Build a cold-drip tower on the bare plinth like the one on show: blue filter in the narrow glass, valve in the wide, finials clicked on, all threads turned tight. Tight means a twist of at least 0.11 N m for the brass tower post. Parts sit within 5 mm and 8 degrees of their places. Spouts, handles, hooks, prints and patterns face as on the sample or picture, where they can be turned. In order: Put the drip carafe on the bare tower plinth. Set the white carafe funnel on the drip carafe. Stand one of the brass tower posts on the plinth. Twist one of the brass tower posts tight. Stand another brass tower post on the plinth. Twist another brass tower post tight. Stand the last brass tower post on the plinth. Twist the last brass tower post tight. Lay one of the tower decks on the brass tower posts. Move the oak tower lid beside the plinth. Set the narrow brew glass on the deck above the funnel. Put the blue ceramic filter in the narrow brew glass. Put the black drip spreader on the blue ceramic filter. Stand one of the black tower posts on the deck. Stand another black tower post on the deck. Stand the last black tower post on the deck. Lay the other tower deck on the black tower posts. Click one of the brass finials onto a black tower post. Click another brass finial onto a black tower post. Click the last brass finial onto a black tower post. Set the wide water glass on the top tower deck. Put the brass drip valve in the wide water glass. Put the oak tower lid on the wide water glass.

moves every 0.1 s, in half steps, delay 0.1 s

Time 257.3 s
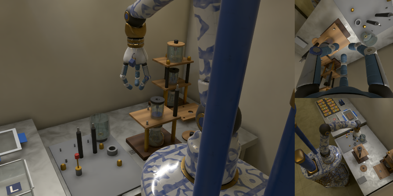C525 R486594467502600498419502559029t500477646i519511647m480511647e531498409

R407530471499502502500
R406532473501504503500
R406536473502504501500
R409540472502504501500
R410544473
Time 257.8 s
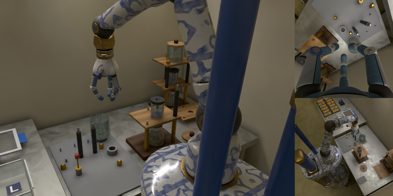C525 R460603459502600499421502561029t500477646i519511647m480511647e517504416

R414548475501504503500
R418552476
R430558479501502503500
R443562485501504503500
R465552492
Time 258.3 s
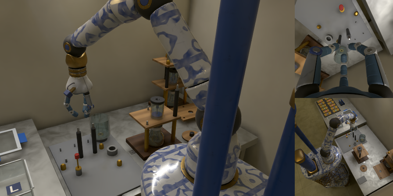C525 R440618453502600499423502564029t500477646i519511647m480511647e501515420

R483540496
R497520498
R502506501
R502500501
hold
